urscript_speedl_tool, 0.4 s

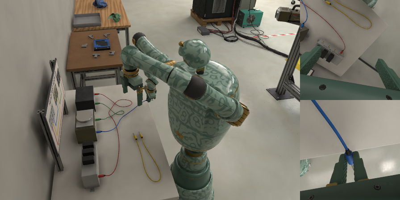R -14 1125 1479, -12 95 30, -36 -32 87, 14. L -82 682 920, 0 100 0, 59 0 -80, 110. Base. Camera 1180, 0 61 79, 100 0 0

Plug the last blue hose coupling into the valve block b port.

speedl(in_tool([0.053, -0.018, -0.024, 0.05, -0.21, 0.50]), a=5) # right
rq_move(255) # right
speedl(in_tool([0.000, 0.000, 0.000, 0.00, 0.00, 0.00]), a=5) # left
rq_move(0) # left
set_base([0.000, 0.000, 0.000])
